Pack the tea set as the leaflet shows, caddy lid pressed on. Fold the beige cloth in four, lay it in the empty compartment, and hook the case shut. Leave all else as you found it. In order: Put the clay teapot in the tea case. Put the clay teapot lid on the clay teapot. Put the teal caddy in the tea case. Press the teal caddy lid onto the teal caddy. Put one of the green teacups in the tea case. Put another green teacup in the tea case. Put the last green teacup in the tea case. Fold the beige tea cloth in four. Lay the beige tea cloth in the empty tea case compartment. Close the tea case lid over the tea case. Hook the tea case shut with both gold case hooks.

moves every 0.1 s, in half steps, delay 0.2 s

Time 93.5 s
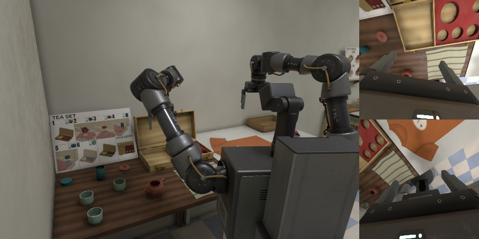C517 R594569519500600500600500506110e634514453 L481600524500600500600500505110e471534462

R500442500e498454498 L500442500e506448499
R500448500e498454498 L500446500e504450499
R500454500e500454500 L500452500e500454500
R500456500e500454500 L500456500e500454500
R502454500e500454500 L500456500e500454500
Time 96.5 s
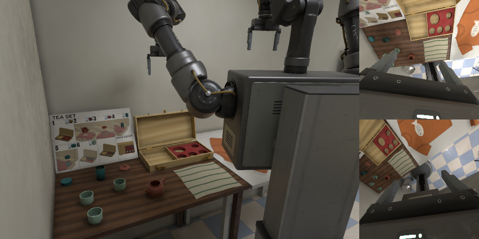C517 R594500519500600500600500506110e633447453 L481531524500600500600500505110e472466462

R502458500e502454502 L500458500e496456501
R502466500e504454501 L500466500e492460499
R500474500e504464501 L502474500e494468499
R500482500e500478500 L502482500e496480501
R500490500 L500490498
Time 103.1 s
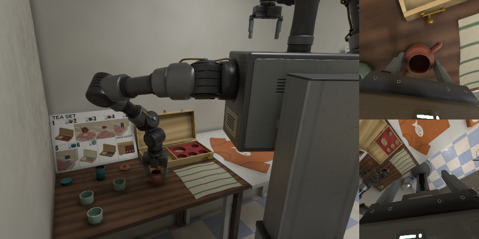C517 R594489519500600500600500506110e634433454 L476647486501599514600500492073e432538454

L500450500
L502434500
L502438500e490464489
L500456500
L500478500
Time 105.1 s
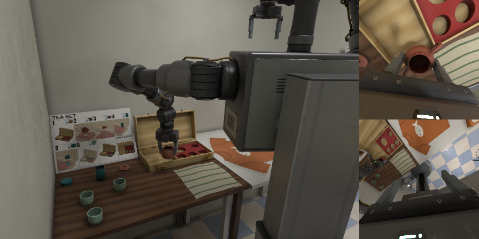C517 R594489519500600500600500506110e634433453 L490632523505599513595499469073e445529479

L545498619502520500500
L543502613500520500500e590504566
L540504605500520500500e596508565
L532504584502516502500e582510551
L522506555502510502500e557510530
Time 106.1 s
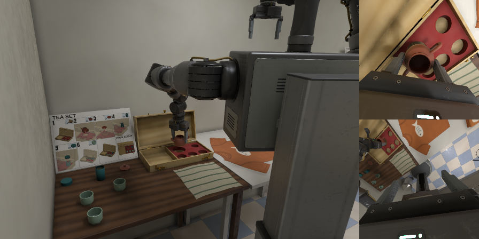C517 R594489519500600500600500506110e634433454 L504633561507599512585500448073e478532504

hold
L500510500
L498522500
L498536502
L498542502
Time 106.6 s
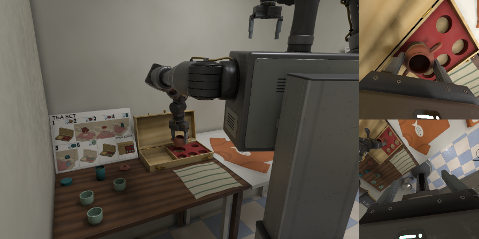C517 R594489519500600500600500506110e634433454 L504634561507599512585500448073e478532504

L500542502
L500536502
L500528500
L500524498
hold
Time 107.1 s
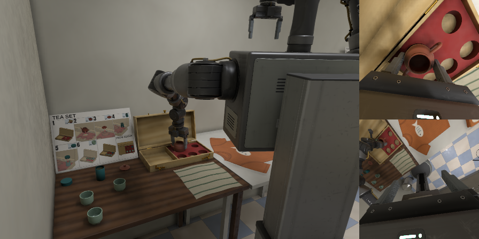C517 R594489519500600500600500506110e634433454 L504643562507599512585500448073e481539505

L502504500500500500510
L502500500500500500509
hold
L500500500
L500498500
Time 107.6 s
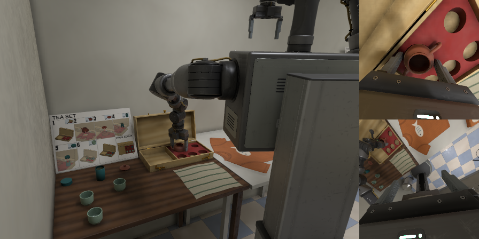C517 R594489519500600500600500506110e634433454 L504646561507599512585500448082e482542505

L500484500
L498464498
L493436495
L482420488e458436490
L456428472500498500500
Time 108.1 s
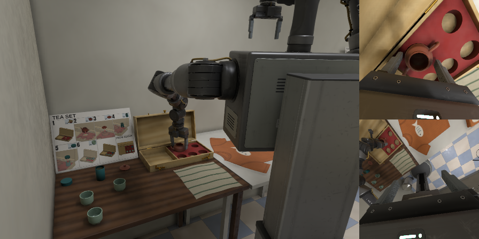C517 R594489519500600500600500506110e634433454 L504642561507599512585500448082e481540505

L429456454500496498500
L408488439500496498500
L402506435502496498500
L399514434502496500500
L399514434500494500460e425498432
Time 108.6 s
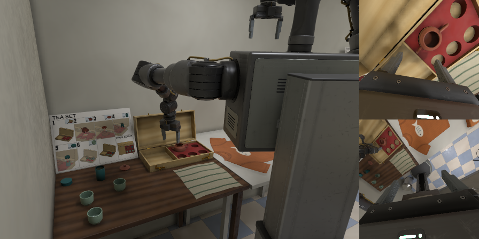C517 R594489519500600500600500506110e634433454 L489630552507599513586500450082e465529497

L401512433500494500460e434492435
L401512433500494498460
L399514434502496498467
L397516434502496500500
L397518434502496500500
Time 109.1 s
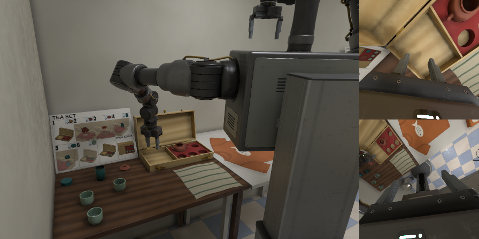C517 R595489519500600500600500506110e634432454 L465633536508599514589500454042e446528480

L402520435500494500500
L404524435500494500500
L411522442
L431518455502496500500
L451514469
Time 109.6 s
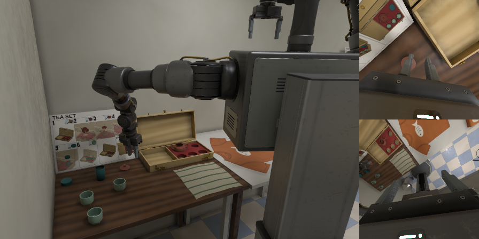C517 R594489519500600500600500506110e634432454 L440638520507599515590500457030e435530463

L478508485
hold
hold
hold
hold
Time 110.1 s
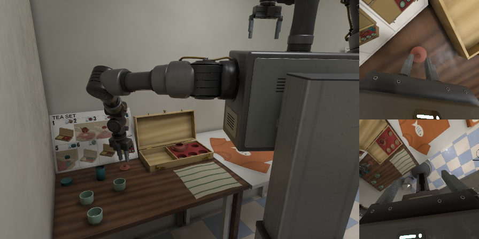C517 R594489519500600500600500506110e634432454 L432641515507598516591500459030e432532456

L500508500
L500518500
L500530500
L502536500
L502534500
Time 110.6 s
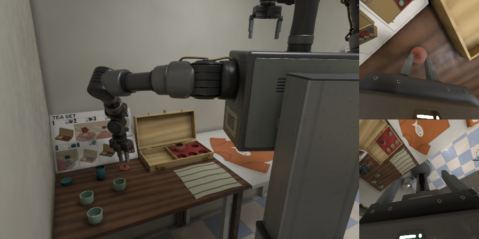C517 R594489519500600500600500506110e634432454 L432643515507598516591500459030e432533457

L500524498500500500470
L500514500
hold
hold
hold
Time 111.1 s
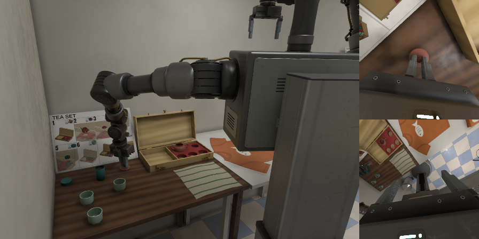C517 R594489519500600500600500506110e634432454 L432649515507598516591500459013e434537459

L500502500
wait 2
L500500500
L500486500
L500468500
L500454500
L502456500
L502470500
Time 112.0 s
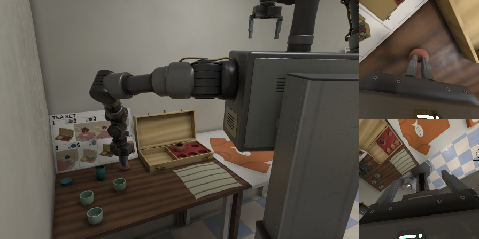C517 R594489519500600500600500506110e634432454 L432647515507598516591500459012e433535458

hold
hold
hold
hold
hold
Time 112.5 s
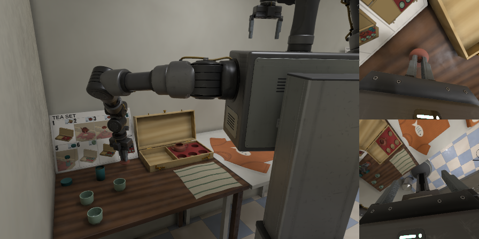C517 R594489519500600500600500506110e634432454 L432641515507598516591500459012e432532456

hold
L500500498
hold
hold
hold
hold
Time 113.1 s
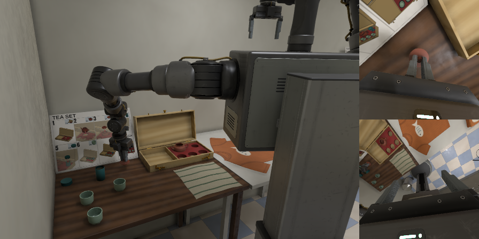C517 R594489519500600500600500506110e634432454 L432641515507598516591500459012e432532456

L507486503
L518476512
L547472530
L574478548
L594482561
L598484565e534494568
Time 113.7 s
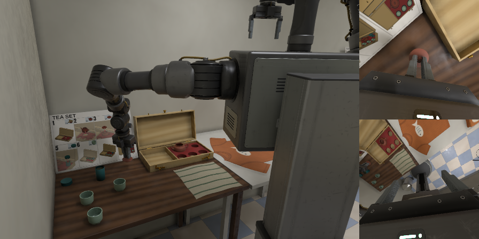C517 R594488519500600500600500506110e634432454 L438637518507598516591500459012e432531457

L601484566
L600484564
L600484564
L600484564
L600484564
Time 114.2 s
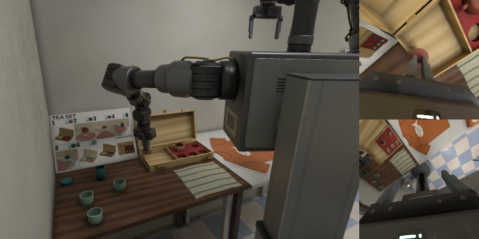C517 R594489519500600500600500506110e634433454 L462633534507598516591500459012e440530472

L600486564e567496575
L600488564e573498574
L600490564
L600494562
L591496560
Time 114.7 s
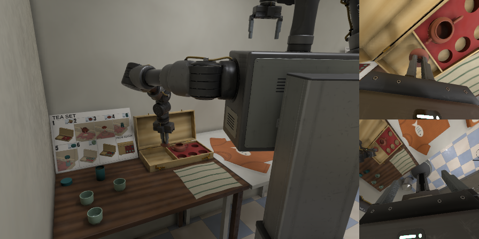C517 R594489519500600500600500506110e634432454 L486630550507598516591500459012e455530489

L569498547
L547500530
L524500515
L509500505
hold
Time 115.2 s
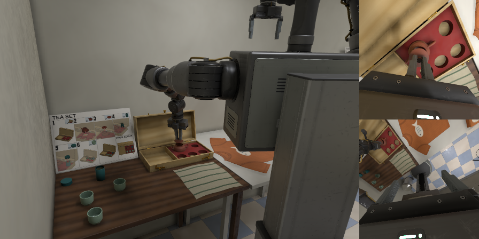C517 R595489519500600500600500506110e634433454 L504630561507598516591500459012e472533501

hold
hold
L500510502
L500520502
L500526502
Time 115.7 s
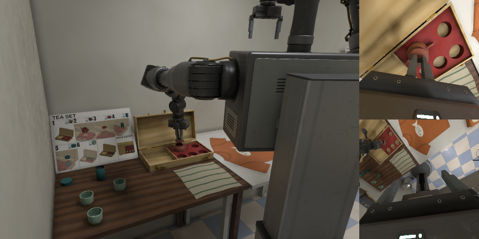C517 R594489519500600500600500506110e634433454 L504630561508598516591500459012e473533502

L500522502
L500518502
L500514500
L500508500
L500502500500500500515
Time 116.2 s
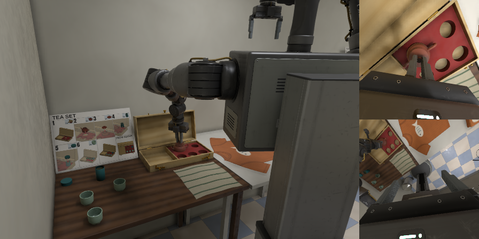C517 R594489519500600500600500506110e634433454 L504635562508598516591500459012e475536502

L500500500
hold
hold
L500496500
L500484498
L493468495e485472496
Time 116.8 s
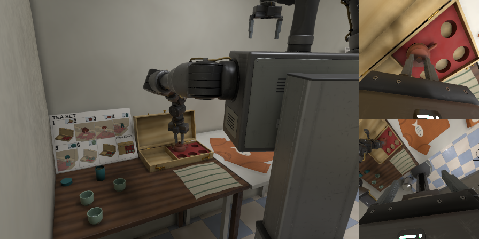C517 R594489519500600500600500506110e634433454 L504636562508598516591500459027e476537502

L471458478502498500500
L445458457502496500500
L421472441502494500500
L409488432504496499500
L403500427504496497500
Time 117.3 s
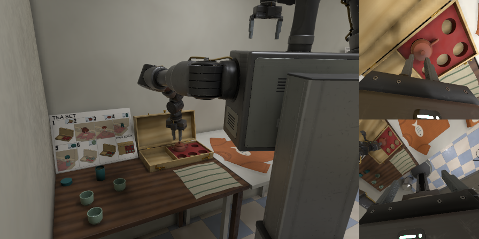C517 R595489519500600500600500506110e634432454 L499629558507598517592500460027e468531499

L403504427504496497500e416492421
L403502427502494498500
L405502427502494500530
L405502427504494499500
L403502427504496499500
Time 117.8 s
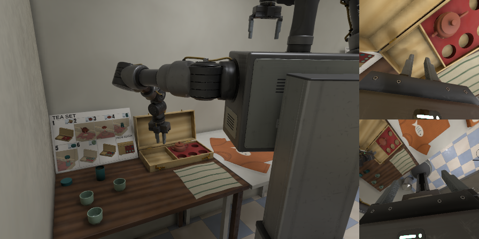C517 R594489519500600500600500506110e634433454 L476628541508598520593500463027e446529480

L403502427504496497500
L405502429504494497500e457490409
Re500498500 L405502429504494497500e463492410
L403500429504494499500
L405504427504494499500
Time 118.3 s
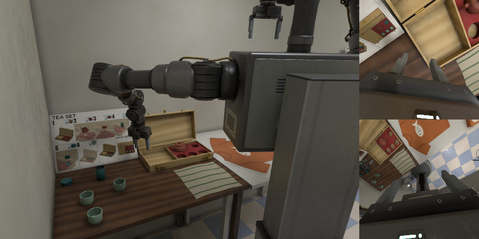C517 R594489519500600500600500506110e634432454 L452628523508597524595500468057e432528457

L403502429504494499500
L403506427504496497500
L405508429504496497500
L407512431504494499500
L414514436
